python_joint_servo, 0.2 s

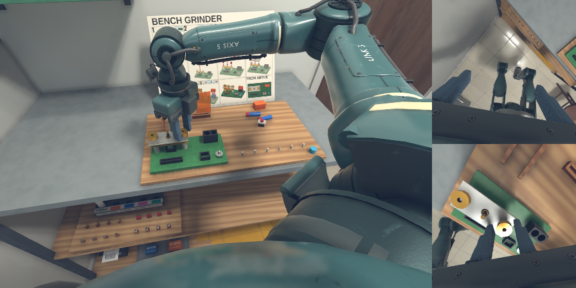R joints 103 52 -105 107 -83 84 -147, 443 -234 92, 0 0 -100, 35 -94 0, 33. L joints 147 40 -114 101 134 -98 55, 376 179 340, 0 0 -100, 0 -100 0, 110. Torso joints 332. Base. Head -40 46. Camera 91 -52 441, 53 -45 -72, -65 -76 0
right.servo_j([1.804, 0.914, -1.825, 1.872, -1.452, 1.466, -2.568])
right.gripper.move(0.033)
left.servo_j([2.564, 0.690, -1.992, 1.757, 2.333, -1.708, 0.956])
left.gripper.move(0.110)
torso.move(0.332)
base.move(0.000, 0.000, 0.000)
head.move(-0.702, 0.800)

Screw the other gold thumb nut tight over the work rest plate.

right.servo_j([1.804, 0.914, -1.825, 1.872, -1.452, 1.466, -2.569])
right.gripper.move(0.000)
